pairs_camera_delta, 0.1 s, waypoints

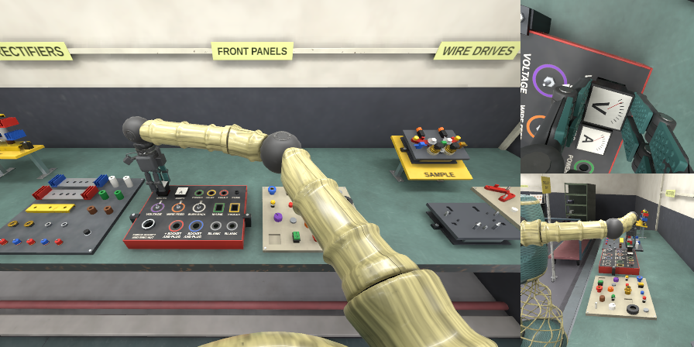R -401 38 812, 1 79 62, 0 -62 79, 47. Base. Head -12 38. Camera 1433, 0 -79 -61

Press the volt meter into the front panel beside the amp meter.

position x=+1 y=-1 z=+0 rotation rx=+0.1 ry=+0.2 rz=+0.5 grip=-10 | base forward=+0 left=+0 turn_left=+0.0 | head pan=+0.9 tilt=+0.1
